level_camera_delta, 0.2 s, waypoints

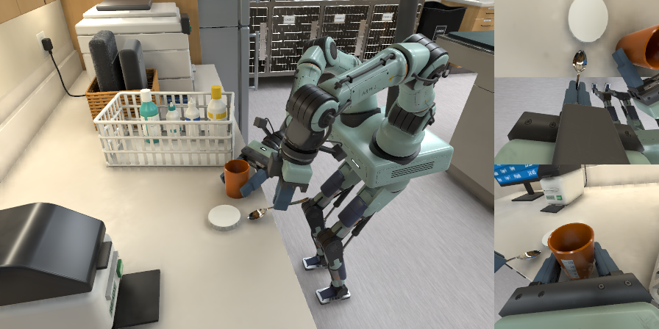R -24 462 613, -68 33 -66, -70 -1 72, 60. L 74 439 519, -18 98 6, -4 -6 100, 6. Camera 489, 0 55 83, 100 -1 0

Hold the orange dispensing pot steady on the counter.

R505501506500500500534 L491461512499500503494
